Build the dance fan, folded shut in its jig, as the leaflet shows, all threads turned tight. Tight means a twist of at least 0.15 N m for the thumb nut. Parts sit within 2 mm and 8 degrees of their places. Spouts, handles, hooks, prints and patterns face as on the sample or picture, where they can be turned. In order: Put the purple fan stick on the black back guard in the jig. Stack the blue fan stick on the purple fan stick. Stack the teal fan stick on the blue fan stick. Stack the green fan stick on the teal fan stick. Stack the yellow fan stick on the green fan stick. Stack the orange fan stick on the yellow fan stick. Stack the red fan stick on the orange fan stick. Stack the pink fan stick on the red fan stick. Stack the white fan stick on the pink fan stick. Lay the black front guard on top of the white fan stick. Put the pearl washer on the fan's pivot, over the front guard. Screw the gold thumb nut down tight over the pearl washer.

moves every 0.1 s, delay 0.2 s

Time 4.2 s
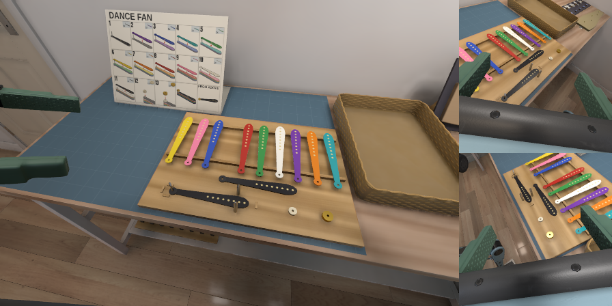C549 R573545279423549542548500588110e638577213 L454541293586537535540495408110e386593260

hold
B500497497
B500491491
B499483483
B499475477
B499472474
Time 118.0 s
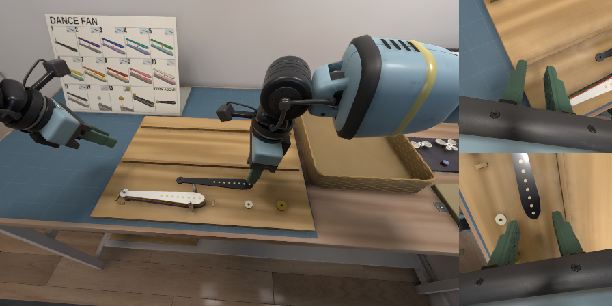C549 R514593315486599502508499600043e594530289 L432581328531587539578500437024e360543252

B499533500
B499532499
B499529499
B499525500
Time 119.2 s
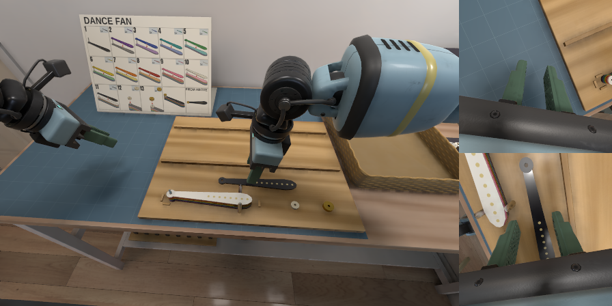C549 R514593315486599502508499600043e594530289 L432581328531587539578500437024e360543252

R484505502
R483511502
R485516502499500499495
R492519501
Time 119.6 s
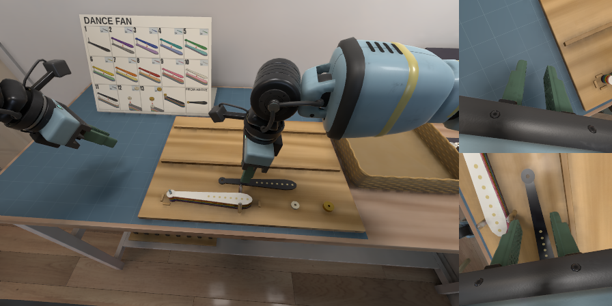C549 R509596316486599502508499600038e589531291 L432581328531587539578500437024e361543252

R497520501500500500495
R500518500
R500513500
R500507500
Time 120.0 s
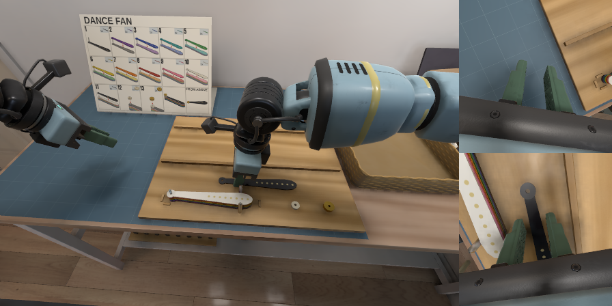C549 R507604316486599501508500600028e586536292 L432581328531587539578500437024e361543252

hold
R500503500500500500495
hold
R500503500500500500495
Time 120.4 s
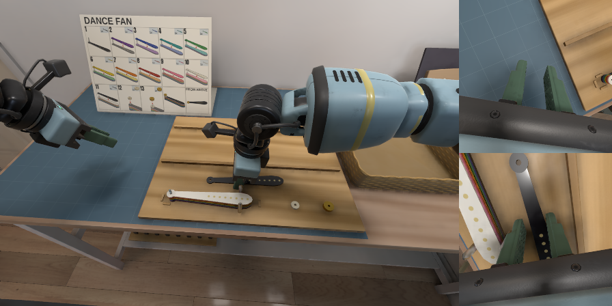C549 R507605316486599501508500600023e586537292 L432581328531587539578500437024e361543252

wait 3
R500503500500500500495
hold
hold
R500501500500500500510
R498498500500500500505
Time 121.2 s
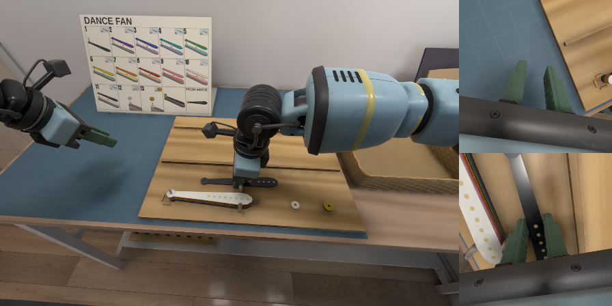C549 R507605316486599501508500600021e586537292 L432581328531587539578500437024e361543252

R492496500500498500500
R485496500500496500500
R481498500500497500500
R480500500500498500500
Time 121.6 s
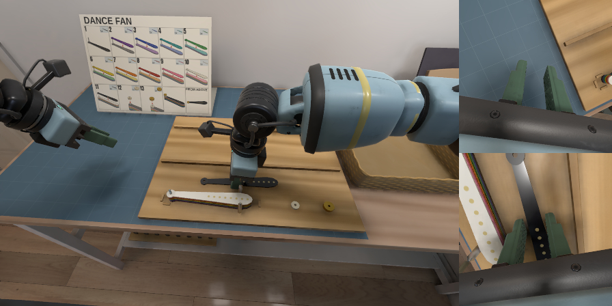C549 R503604316486599501505500600026e583536293 L432581328531587539578500437024e361543252

R483502500
R487504500
R493504501
hold
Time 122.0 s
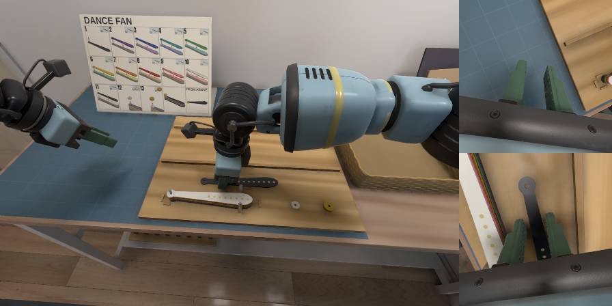C549 R496605316487599500503500600026e576537294 L432581328531587539578500437024e361543252

R499500500500500500495
hold
R500500500500500501495
hold
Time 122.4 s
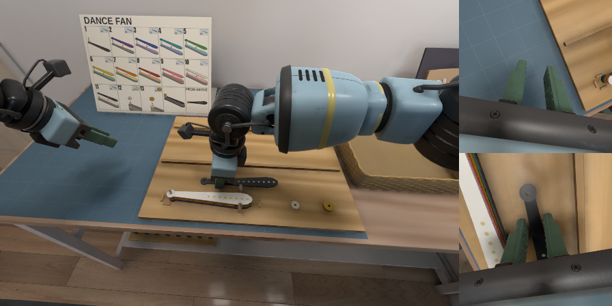C549 R495605316487599500503500600021e575538294 L432581328531587539578500437024e361543252

R501500500500500500495
R500501500
R500501500500500500495
hold
hold
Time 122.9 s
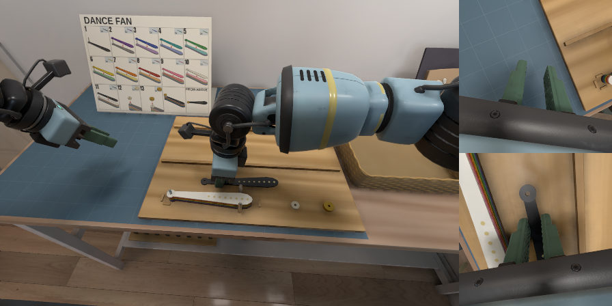C549 R495605316486599500503500600016e575538294 L432581328531587539578500437024e361543252

R500491500e498491500
R499481500
R497470498
R493465494
R481475486500502499500
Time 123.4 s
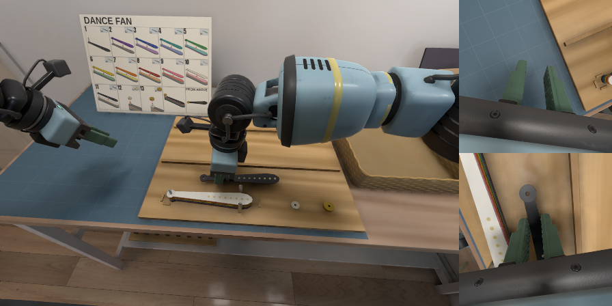C549 R494597316486599500503500600016e575533294 L432581328531587539578500437024e361543252

R468489479500503499500
R465499477500503500500
R469503479
R481508486500501500500
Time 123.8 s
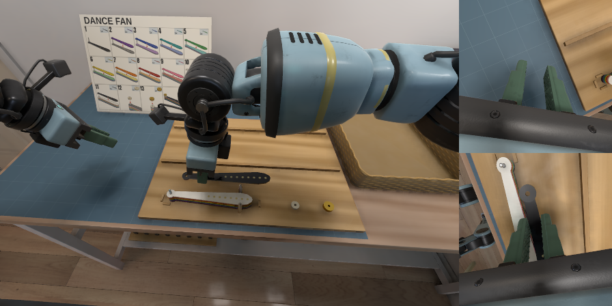C549 R481591307486599501507500600016e566529294 L432582328531587539578500437024e361543252

R492511494500501500500
R498507499
hold
R500500500
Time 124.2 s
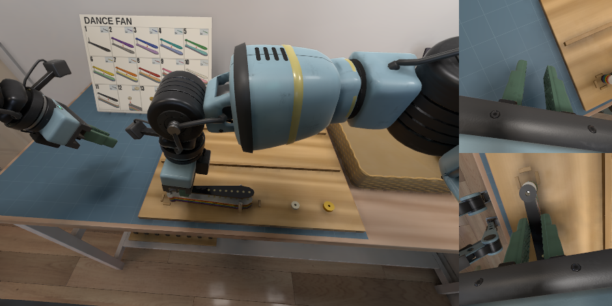C549 R478594304486599501508500600016e561530294 L432581328531587539578500437024e361543252

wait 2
R500502500
R500503500
R499504500
R499504500
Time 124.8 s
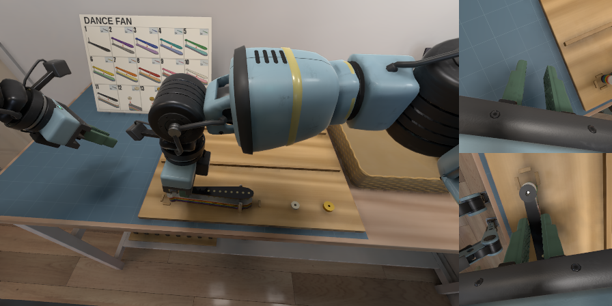C549 R477595304486599501508500600016e561531295 L432581328531587539578500437024e361543252

R500505500
R500507500
R500508500
R500508500
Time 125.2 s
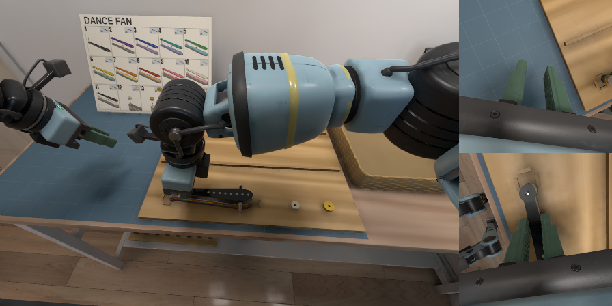C549 R477597304486599501508500600016e560532295 L432581328531587539578500437024e361543252

hold
R500502500
hold
hold
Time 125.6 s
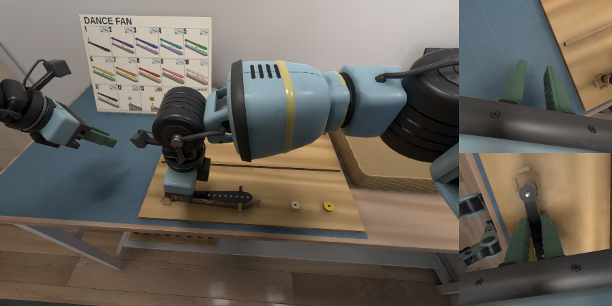C549 R477599304487599501508500600016e560533295 L432581328531587539578500437024e361543252

R500500500500500500511
hold
hold
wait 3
R502488500500501501500
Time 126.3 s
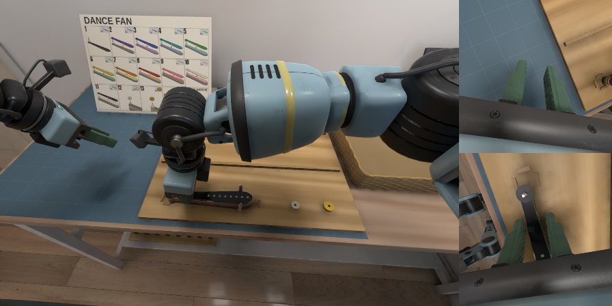C549 R477599304487599501508500600027e560533295 L432581328531587539578500437024e361543252

R506478500500502502504
R523482499501507504500e531486498
R541491498503513506500
R549496497504516508500
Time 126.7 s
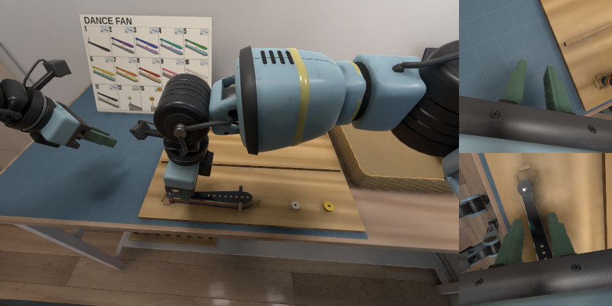C549 R482593304484599503513499599031e567529294 L432581328532587539578500437024e361543252

R550499496503516508500
R549500497503516508500
R549499498503516508500e557503476
R550499498503516508500e558503470
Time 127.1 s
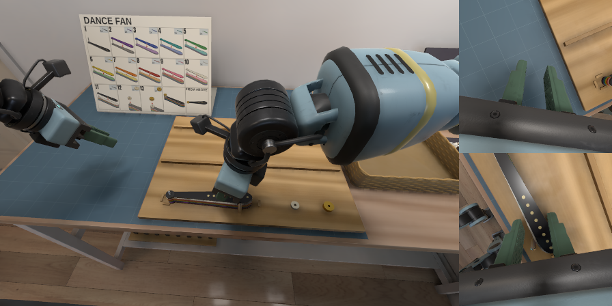C549 R504592303473595514537497593031e594528288 L432581328532587539578500437024e361543252

R551499497503516508500e555507465
R550500497503516507500e552509461
R547500498503515507500e547509458
R537499499503512506500
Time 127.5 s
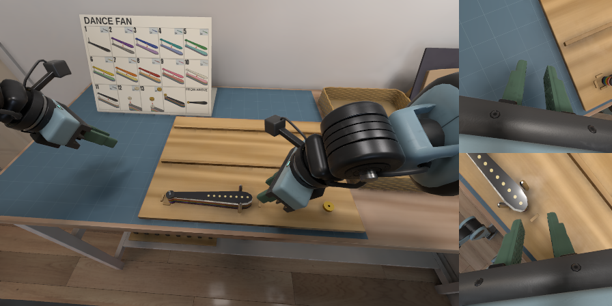C549 R526591302467591526559498581031e619531273 L432582328532587539578500437024e361543252

R526499499502508504500
R513500500501504502500
R504501500
hold
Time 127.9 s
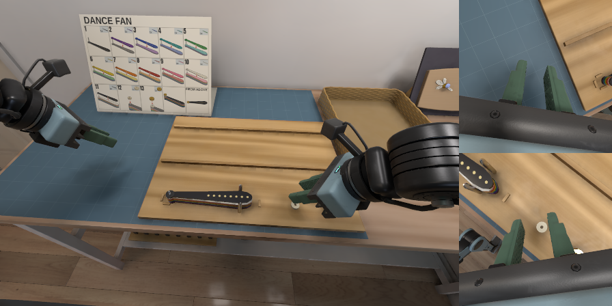C549 R538591301464587534569500572031e631534260 L432581328531587539578500437024e361543252

hold
R500509501
R500519501
R499523501
R499521501
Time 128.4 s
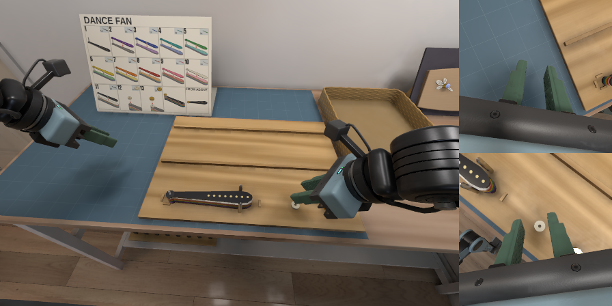C549 R538594301465587534569500572031e631537261 L432581328531587539578500437024e361543252

R500518500e497505503
R500513500e498504502
R500507500
hold
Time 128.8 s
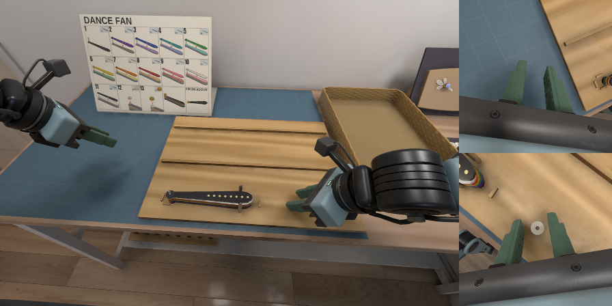C549 R538603301465587534569500572031e630540262 L432581328531587539578500437024e361543252

hold
R500500500500500500496
hold
hold
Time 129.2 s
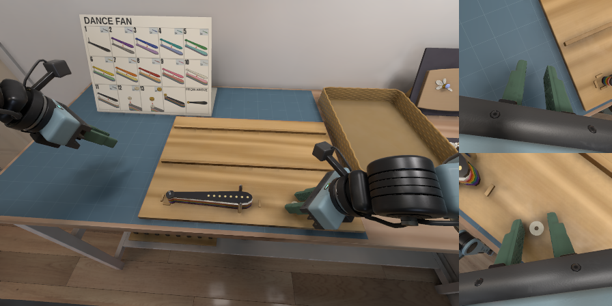C549 R538604301465587534569500572031e630541262 L432582328531587539578500437024e361543252

R500500500500500500496
hold
R500500500500500500496
hold
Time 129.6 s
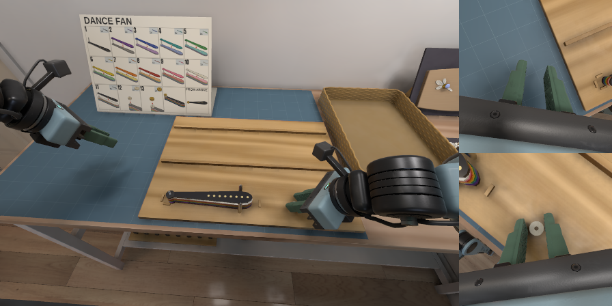C549 R538604301465587534569500572019e630541262 L432582328531587539578500437024e361543252

R500500500500500500496
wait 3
R500500500500500500496
hold
hold
R500489500
R498477500
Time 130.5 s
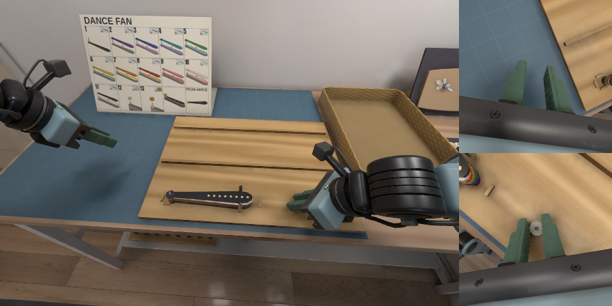C549 R538604301465587534569500572017e630541262 L432581328531587539578500437024e361543252

R491468500
R482467501e486479515
R467479502e472482529
R455494503e463491538
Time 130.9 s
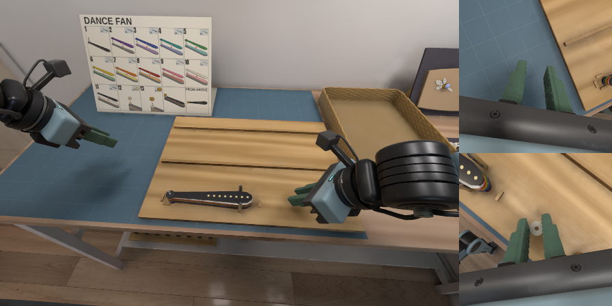C549 R535593302465587534569500572017e627534265 L432581328531587539578500437024e361543252

R450500504e454497540
R451500504500500500500e452497536
R450501503e452499531
R450501503e451500527
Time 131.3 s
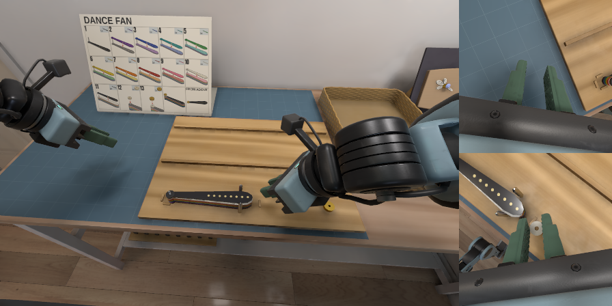C549 R516589303465587534569500572017e609531281 L432581328531587539578500437024e361544252

R449500504e449501523
R450501503e449500518
R450500503 Le500499500
R451501504e453503511
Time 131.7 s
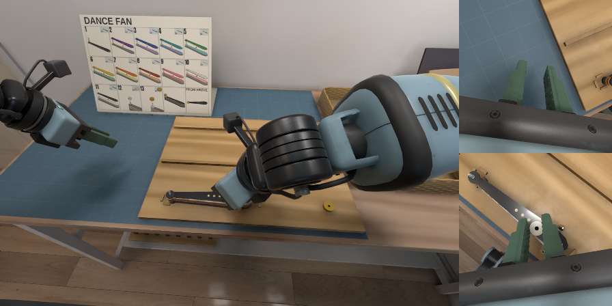C549 R491591305465588533569500572017e586532292 L432582328531587539578500437024e361544252

R453502503e452502507
R457499503
R472506502
R488512501
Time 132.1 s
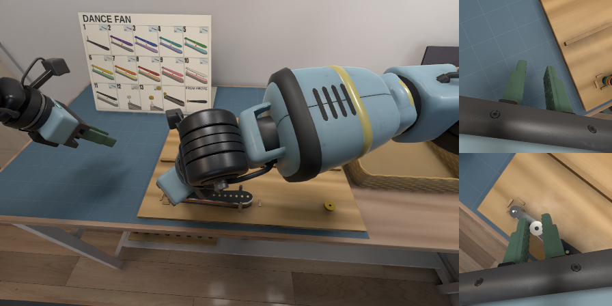C549 R472590306465588534569500572017e565532295 L432581328531587539578500437024e361543252

R497508501
hold
R500500500
hold
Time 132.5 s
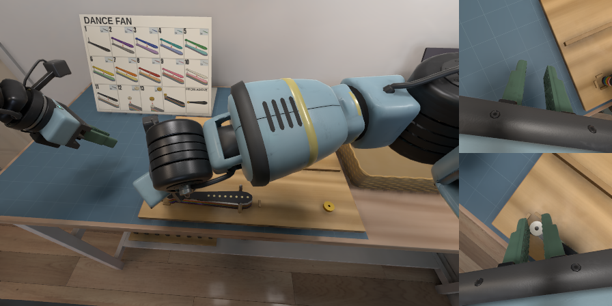C549 R467594306465587534569500572017e562534295 L432581328531587539578500437024e361543252

hold
R500501500
R500502500
R500503500
R500504500
R500505500
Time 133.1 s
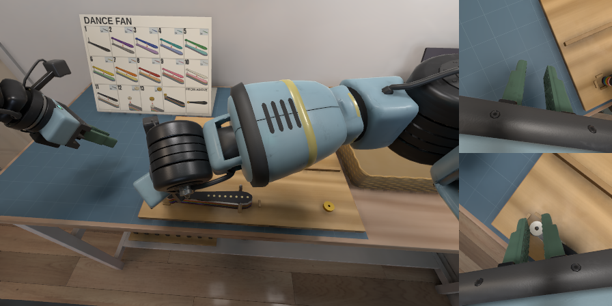C549 R467594307465587534569500572017e562535295 L432581328531587539578500437024e361543252

hold
hold
R500502500
R500499500
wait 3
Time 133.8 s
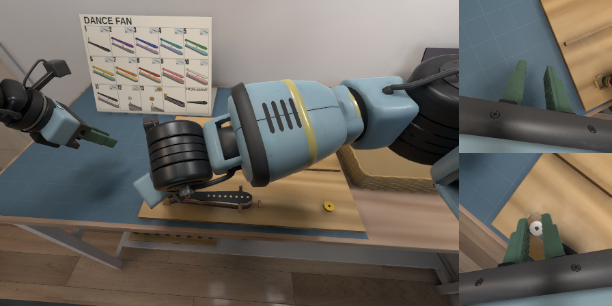C549 R467594306465587534569500572017e562534295 L432581328531587539578500437024e361543252

R499500499
R498501499
R498503499
R499505500
hold
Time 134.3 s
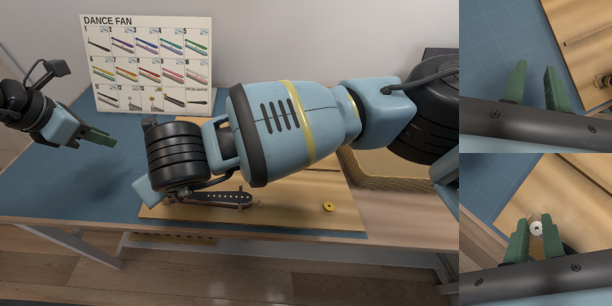C549 R466594306465587534569500572017e561535295 L432581328531587539578500437024e361543252

hold
R500502500
R500499499
hold
R500499500
hold
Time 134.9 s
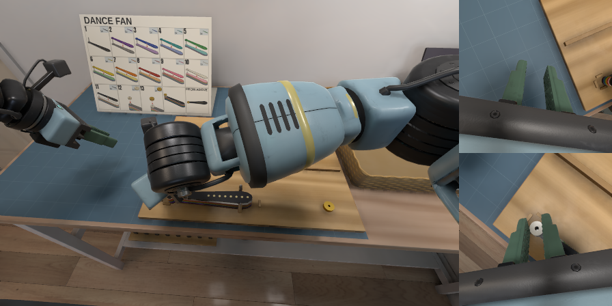C549 R466594306465587534569500572017e561535295 L432581328531587539578500437024e361543252

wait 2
R501501499
R501502499
R501503499
R501504499
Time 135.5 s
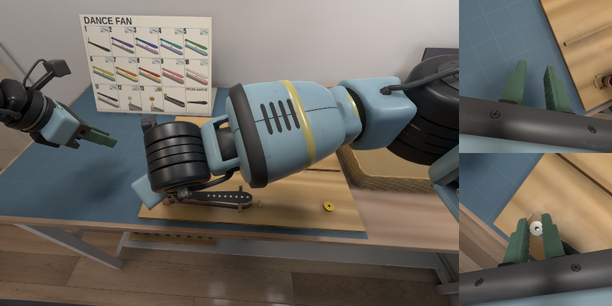C549 R466594306465587534569500572017e561535295 L432581328531587539578500437024e361543252

hold
R501505499
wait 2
R501502499
R501499499
